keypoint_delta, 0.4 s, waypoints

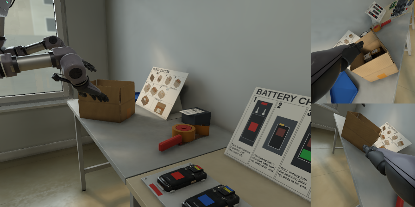R -287 274 884, -8 100 5, 25 -2 97, 30, tips 56 104 74, 30 143 97, 5 154 102, -20 144 97, -44 122 85. L -468 193 1357, 13 99 -1, -98 13 17, 29, tips 55 -104 74, 30 -143 97, 5 -154 102, -20 -142 101, -44 -122 85. Base. Camera 434, 0 26 96, 100 -1 0

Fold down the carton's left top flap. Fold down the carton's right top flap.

R500500500500500501500499501t501501500l500500500 L500500500500500501500500501t500500501i500500501m500500500r500497496l500500501 B560415646
